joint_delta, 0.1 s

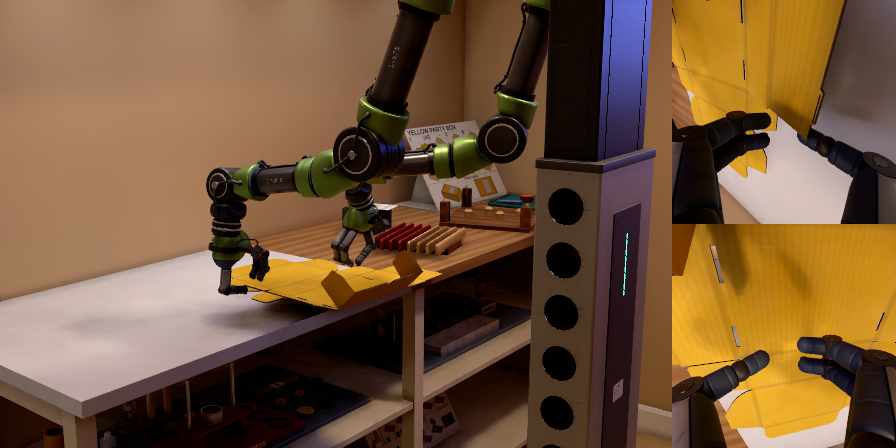R joints -25 9 75 -29 -92 -61, 493 -68 46, 10 18 -98, 1 98 18, 27, tips 0 -23 129, 12 21 130, -12 21 131. L joints 5 14 67 -8 -78 -95, 550 205 50, 2 -53 -85, 4 85 -53, 26, tips 0 22 130, 12 -21 131, -12 -21 131. Torso joints 779. Base. Camera -718 1454 563, 62 -75 -21, -77 -63 -1

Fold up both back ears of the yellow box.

R572517484479519430499t500500500i500500500m500500500 L427513474386498604501t500500500i500500500m500500500 B500500500
